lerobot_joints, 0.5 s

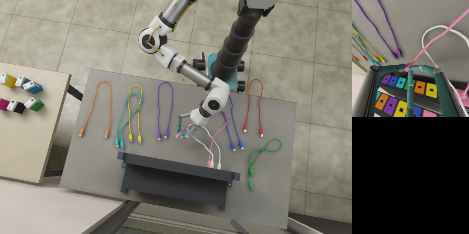R joints 36 43 -67 109 14 -98 15, 571 -311 89, 39 -45 -81, 74 68 -3, 7, tips 0 -19 198, 5 2 198, -4 2 197. Torso joints 542. Base. Camera 713 -332 1218, -20 -1 -98, -3 100 0
{"j1.pos": 35.7, "j2.pos": 42.9, "j3.pos": -66.8, "j4.pos": 108.8, "j5.pos": 14.4, "j6.pos": -97.6, "j7.pos": 15.0, "grip.pos": 4, "thumb_x.pos": 0.0, "thumb_y.pos": -19.5, "thumb_z.pos": 198.2, "index_x.pos": 5.4, "index_y.pos": 2.5, "index_z.pos": 197.8, "middle_x.pos": -4.0, "middle_y.pos": 2.3, "middle_z.pos": 196.8, "t1.pos": 542.4, "forward.pos": 0.0, "left.pos": 0.0, "turn_left.pos": 0.0}

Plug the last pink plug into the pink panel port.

{"j1.pos": 41.7, "j2.pos": 48.7, "j3.pos": -68.2, "j4.pos": 115.0, "j5.pos": 19.3, "j6.pos": -87.2, "j7.pos": -2.9, "grip.pos": 5, "thumb_x.pos": 0.0, "thumb_y.pos": 0.8, "thumb_z.pos": 191.8, "index_x.pos": -5.3, "index_y.pos": -13.7, "index_z.pos": 190.2, "middle_x.pos": 6.3, "middle_y.pos": -13.5, "middle_z.pos": 189.6, "t1.pos": 543.3, "forward.pos": 0.1, "left.pos": 0.0, "turn_left.pos": 0.0}
